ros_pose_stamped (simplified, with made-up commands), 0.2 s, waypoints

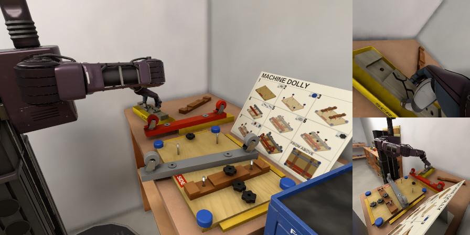R 463 194 64, -1 4 -100, 99 10 -1, 37, tips 13 15 104, 18 65 105, 4 65 106, -10 65 102, -23 61 92. Base. Camera 120 -725 435, 42 81 -41, 87 -49 -7
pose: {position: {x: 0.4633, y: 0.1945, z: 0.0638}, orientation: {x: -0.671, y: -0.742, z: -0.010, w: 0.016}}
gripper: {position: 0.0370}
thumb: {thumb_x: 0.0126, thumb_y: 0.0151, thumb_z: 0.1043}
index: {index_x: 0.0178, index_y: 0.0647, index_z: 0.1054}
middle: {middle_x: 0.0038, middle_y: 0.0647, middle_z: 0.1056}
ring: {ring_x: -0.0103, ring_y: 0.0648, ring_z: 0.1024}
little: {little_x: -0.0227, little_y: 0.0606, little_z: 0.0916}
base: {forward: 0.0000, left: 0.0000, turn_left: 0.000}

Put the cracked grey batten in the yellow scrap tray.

pose: {position: {x: 0.4622, y: 0.1952, z: 0.0373}, orientation: {x: -0.672, y: -0.740, z: -0.017, w: 0.019}}
gripper: {position: 0.0223}
thumb: {thumb_x: 0.0138, thumb_y: 0.0371, thumb_z: 0.0993}
index: {index_x: 0.0168, index_y: 0.0521, index_z: 0.1033}
middle: {middle_x: 0.0033, middle_y: 0.0573, middle_z: 0.1040}
ring: {ring_x: -0.0107, ring_y: 0.0617, ring_z: 0.1015}
little: {little_x: -0.0227, little_y: 0.0604, little_z: 0.0916}
base: {forward: -0.0003, left: -0.0001, turn_left: 0.000}
